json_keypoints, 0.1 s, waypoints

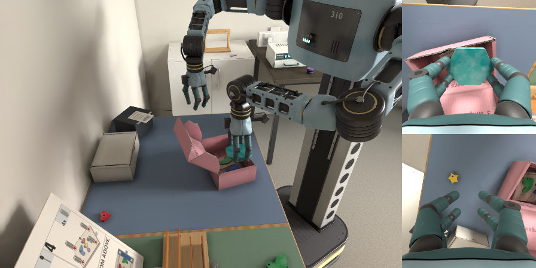R 405 -282 151, 0 0 -100, 0 100 0, 32, tips 19 -24 131, 19 24 131, -19 24 131, -19 -24 131. L 406 -15 102, -1 1 -100, 45 89 0, 68, tips 18 44 131, 19 -40 131, -19 -39 131, -19 44 131. Base. Camera 878 539 690, -41 -69 -59, -85 53 -2
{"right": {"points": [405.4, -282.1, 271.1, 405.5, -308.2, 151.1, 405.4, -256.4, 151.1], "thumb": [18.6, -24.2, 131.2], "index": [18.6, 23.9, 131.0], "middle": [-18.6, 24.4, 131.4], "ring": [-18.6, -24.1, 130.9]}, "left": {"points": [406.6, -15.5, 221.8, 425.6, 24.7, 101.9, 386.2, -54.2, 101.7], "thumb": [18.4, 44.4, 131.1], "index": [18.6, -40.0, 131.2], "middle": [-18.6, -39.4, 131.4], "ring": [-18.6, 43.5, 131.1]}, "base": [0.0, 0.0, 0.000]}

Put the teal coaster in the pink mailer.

{"right": {"points": [404.0, -281.7, 271.4, 405.3, -307.3, 151.4, 404.7, -255.8, 151.4], "thumb": [18.9, -23.6, 131.1], "index": [18.6, 23.4, 130.7], "middle": [-18.6, 24.3, 131.4], "ring": [-18.6, -23.6, 130.5]}, "left": {"points": [422.9, -57.5, 194.1, 439.9, -25.1, 74.1, 405.6, -90.1, 74.2], "thumb": [18.2, 36.8, 131.1], "index": [18.6, -26.4, 130.1], "middle": [-18.6, -26.0, 130.2], "ring": [-18.6, 30.0, 131.1]}, "base": [0.6, -0.3, 0.000]}
